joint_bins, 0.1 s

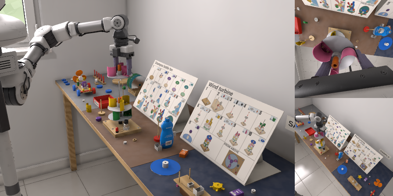R joints -36 115 77 94 63 97 -65, 708 -149 305, 0 -4 -100, 2 -100 4, 68. Torso joints 595. Base. Camera -276 -1149 698, 71 61 -35, 65 -76 0

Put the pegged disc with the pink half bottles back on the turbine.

126 126 130 129 130 126 127 152 128 128 128 128
